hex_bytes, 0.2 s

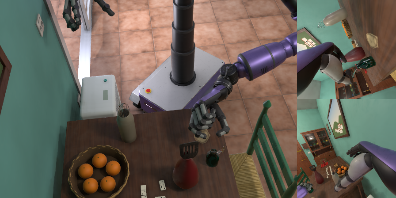R -326 981 1266, 49 50 -71, -68 -28 -67, 168, tips 26 -19 216, 37 182 218, 7 183 219, -22 184 213, -49 181 180. L 203 1311 779, 13 22 -97, 99 8 15, 24, tips 29 -46 195, 29 -117 197, 10 -76 130, -17 -70 115, -37 -69 104. Camera 1460, -5 79 61, 100 7 0

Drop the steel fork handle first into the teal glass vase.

8007FF8008008008000008008008008008008008008008008008008008008008006F07EB5FF7F49137EADA5800800800800800800800800800800800800800800800
